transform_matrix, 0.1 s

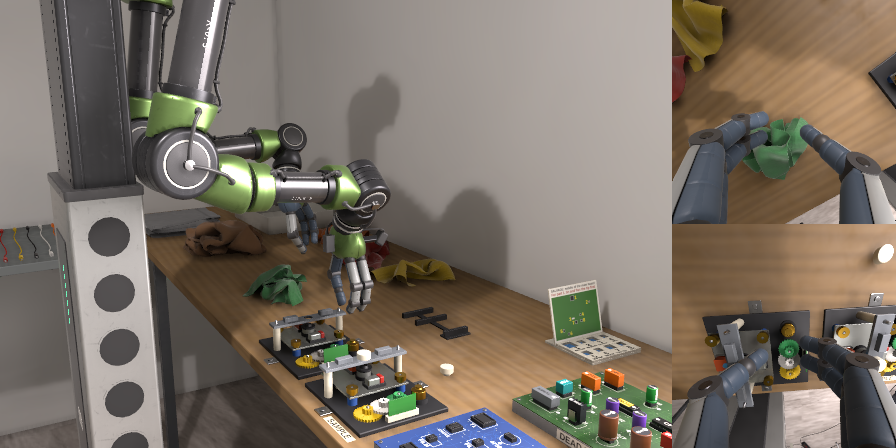R 298 -140 909, 0 -4 -100, 3 -100 4, 34, tips 0 -26 146, 12 25 146, -12 25 147. L 360 172 947, 27 -5 -96, -69 -70 -16, 34, tips 0 26 145, 12 -25 146, -12 -25 147. Base. Camera -282 -1184 1330, 46 86 -22, 88 -47 -2
right matrix: 1.000 0.026 0.005 0.298 0.027 -0.999 -0.043 -0.140 0.004 0.043 -0.999 0.909; gripper: 0.034; thumb: 0.000 -0.026 0.146; index: 0.012 0.025 0.146; middle: -0.012 0.025 0.147
left matrix: 0.668 -0.694 0.270 0.360 -0.710 -0.702 -0.049 0.172 0.223 -0.159 -0.962 0.947; gripper: 0.034; thumb: 0.000 0.026 0.145; index: 0.012 -0.025 0.146; middle: -0.012 -0.025 0.147
base: 0.000 0.000 0.000

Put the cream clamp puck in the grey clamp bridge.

right matrix: 0.999 0.053 0.004 0.335 0.053 -0.997 -0.055 -0.196 0.001 0.055 -0.998 0.910; middle: -0.012 0.025 0.146
left matrix: 0.668 -0.694 0.269 0.360 -0.710 -0.702 -0.049 0.172 0.223 -0.159 -0.962 0.947; thumb: 0.000 0.027 0.146
